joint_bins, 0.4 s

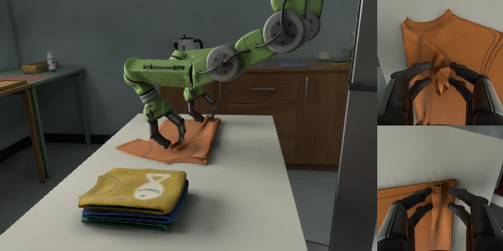R joints -11 7 52 27 122 141 -61, 453 -137 30, -41 -12 -91, -87 -26 43, 31, tips 18 -24 146, 18 23 146, -18 24 147, -18 -24 147. L joints 0 1 50 38 125 151 -45, 440 171 35, -41 -12 -90, 86 26 -43, 36, tips 19 26 147, 18 -26 147, -18 -26 146, -18 26 147. Torso joints 722. Base. Camera -69 1048 413, 43 -85 -31, -89 -45 -3

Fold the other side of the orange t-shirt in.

128 122 131 137 132 124 131 59 128 129 128 128 128 129 128 127 128 128 130 128 127 124 127 140 131 121 134 70 128 128 128 128 128 128 128 128 128 128 128 128 128 128 128 128
